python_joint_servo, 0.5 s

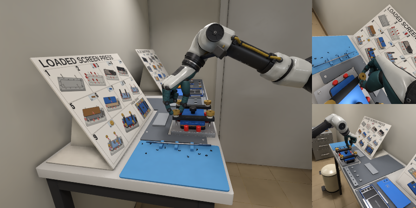R joints 57 14 65 24 -83 -21, 684 -313 61, 0 0 -100, 95 30 0, 8, tips 11 30 124, 15 64 125, 6 44 71, -10 40 63, -21 39 57. Torso joints 273. Base. Camera 719 170 240, 5 -95 -31, -100 -4 -6
arm.servo_j([0.997, 0.240, 1.138, 0.415, -1.450, -0.369])
arm.gripper.move(0.008)
arm.move_thumb(0.011, 0.030, 0.124)
arm.move_index(0.015, 0.064, 0.125)
arm.move_middle(0.006, 0.044, 0.071)
arm.move_ring(-0.010, 0.040, 0.063)
arm.move_little(-0.021, 0.039, 0.057)
torso.move(0.273)
base.move(0.000, 0.000, 0.000)

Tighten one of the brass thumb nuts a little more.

arm.servo_j([0.953, 0.074, 1.154, -0.217, -1.423, 0.414])
arm.gripper.move(0.000)
arm.move_thumb(0.020, 0.049, 0.118)
arm.move_index(0.018, 0.047, 0.119)
arm.move_middle(0.006, 0.044, 0.065)
arm.move_ring(-0.010, 0.041, 0.058)
arm.move_little(-0.021, 0.040, 0.053)
